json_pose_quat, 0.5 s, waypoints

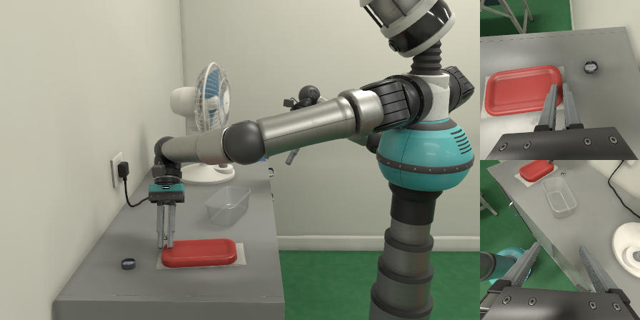R 412 50 120, 0 64 -77, 100 -1 0, 80. L 342 520 30, -43 39 -82, 68 74 0, 11. Camera -401 978 498, 69 -65 -30, -69 -73 -1
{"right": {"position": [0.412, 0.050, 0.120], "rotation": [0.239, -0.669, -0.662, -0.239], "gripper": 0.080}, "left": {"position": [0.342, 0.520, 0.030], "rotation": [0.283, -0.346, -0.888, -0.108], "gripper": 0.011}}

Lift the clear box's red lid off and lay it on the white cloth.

{"left": {"position": [0.342, 0.520, 0.029], "rotation": [0.282, -0.347, -0.888, -0.108], "gripper": 0.026}}
